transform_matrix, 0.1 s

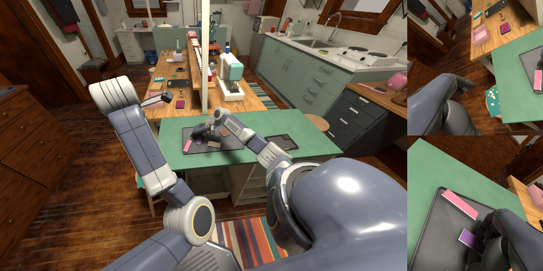R 611 -270 4, 0 0 -100, 66 75 0, 11, tips 17 28 106, 18 64 108, 6 43 74, -10 40 66, -21 39 59. L 510 -12 272, 0 0 -100, -100 0 0, 96, tips 15 12 123, 21 -106 124, 4 -106 125, -13 -107 122, -28 -104 102. Camera 106 -39 616, 62 -32 -71, -45 -89 0
right matrix: -0.752 0.659 -0.002 0.611 0.659 0.752 -0.002 -0.270 0.000 -0.002 -1.000 0.004; gripper: 0.011; thumb: 0.017 0.028 0.106; index: 0.018 0.064 0.108; middle: 0.006 0.043 0.074; ring: -0.010 0.040 0.066; little: -0.021 0.039 0.059
left matrix: 0.000 -1.000 -0.002 0.510 -1.000 0.000 0.003 -0.012 -0.003 0.002 -1.000 0.272; gripper: 0.096; thumb: 0.015 0.012 0.123; index: 0.021 -0.106 0.124; middle: 0.004 -0.106 0.125; ring: -0.013 -0.107 0.122; little: -0.028 -0.104 0.102

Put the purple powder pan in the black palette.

right matrix: -0.752 0.659 -0.002 0.611 0.659 0.752 -0.002 -0.270 0.000 -0.003 -1.000 0.004; gripper: 0.000; thumb: 0.018 0.039 0.101; index: 0.020 0.052 0.102; middle: 0.006 0.043 0.071; ring: -0.010 0.040 0.063; little: -0.020 0.039 0.056
left matrix: 0.002 -1.000 -0.003 0.510 -1.000 -0.002 0.003 -0.012 -0.003 0.003 -1.000 0.272
